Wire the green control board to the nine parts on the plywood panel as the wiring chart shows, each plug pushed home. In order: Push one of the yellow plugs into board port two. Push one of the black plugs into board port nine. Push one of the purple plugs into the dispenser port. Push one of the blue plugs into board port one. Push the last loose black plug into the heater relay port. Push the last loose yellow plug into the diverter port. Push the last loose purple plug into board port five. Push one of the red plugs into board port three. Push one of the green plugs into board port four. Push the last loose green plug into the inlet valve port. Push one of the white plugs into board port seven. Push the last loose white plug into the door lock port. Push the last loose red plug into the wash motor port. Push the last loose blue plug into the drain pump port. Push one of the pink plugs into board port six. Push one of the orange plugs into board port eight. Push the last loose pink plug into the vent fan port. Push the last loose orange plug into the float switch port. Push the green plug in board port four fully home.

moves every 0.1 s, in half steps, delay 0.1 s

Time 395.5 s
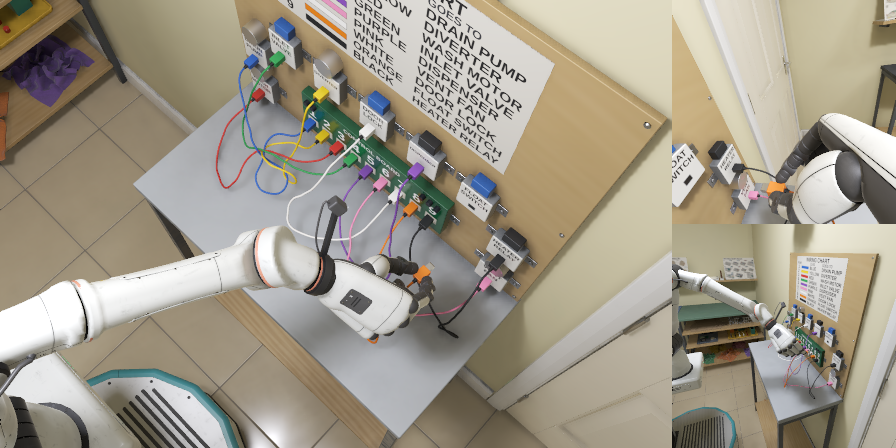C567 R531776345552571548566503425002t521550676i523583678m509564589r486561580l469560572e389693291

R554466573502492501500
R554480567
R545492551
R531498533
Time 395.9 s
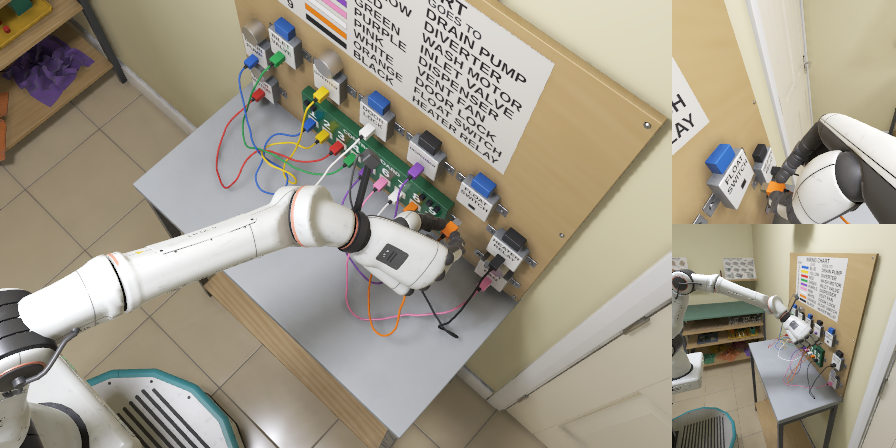C567 R543770361548572550570503429003t522550676i523583678m509564589r486561580l469560572e399698298

R514498514501500496500
hold
hold
R498498499
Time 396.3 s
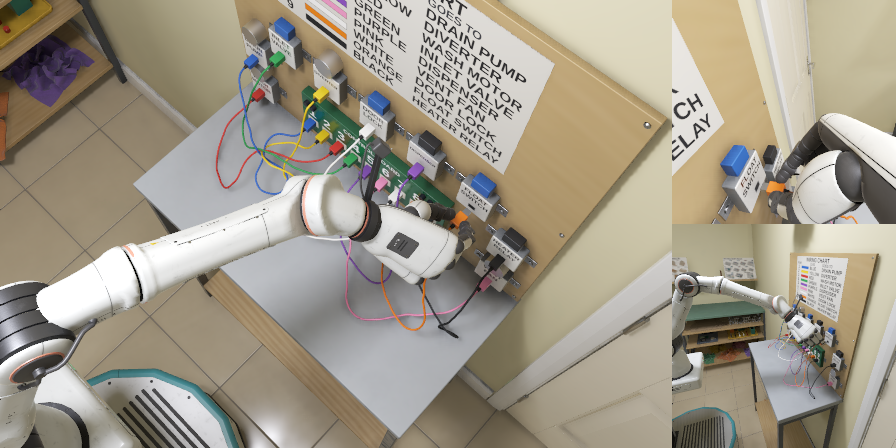C567 R546769364549571551570503429003t522550676i523583678m509564589r486561580l469560572e403701301

hold
hold
hold
hold
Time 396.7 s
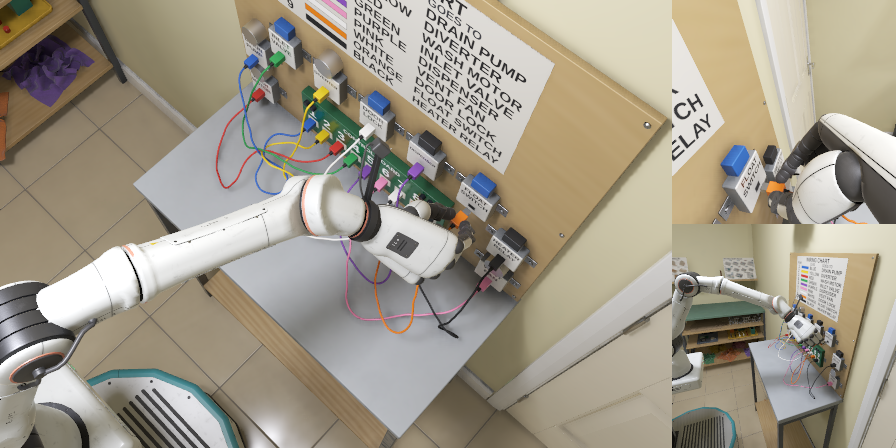C567 R546769365549571551570503429003t522550676i523583678m509564589r486561580l469560572e403701301

hold
hold
hold
hold
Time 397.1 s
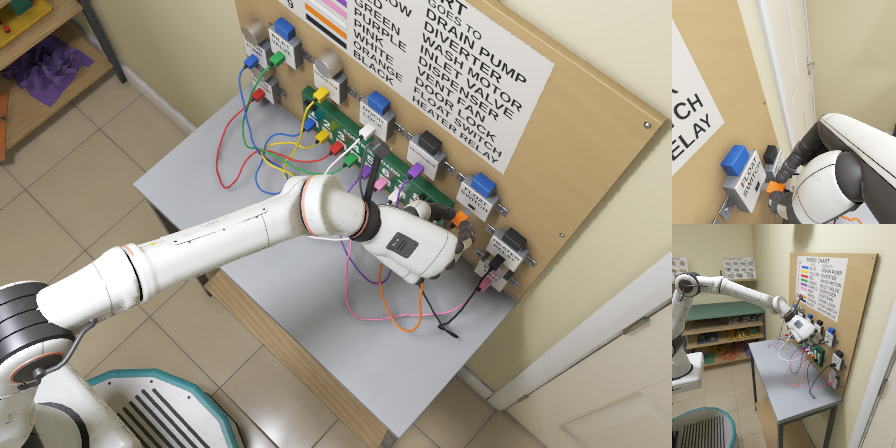C567 R546770364549571551570503428003t522550676i523583678m509564589r486561580l469560572e403701301

hold
hold
hold
R502498501500498500500t503522493i503479492
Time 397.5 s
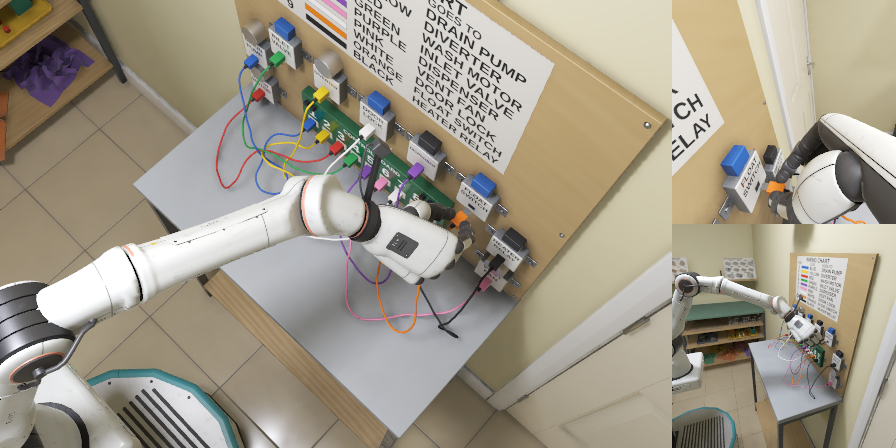C567 R546770364549571551570503428003t522550676i523583678m509564589r486561580l469560572e403701301

R505498504i503478491
R505498504500498500500t504523492i504477491
R503498503
R503498503
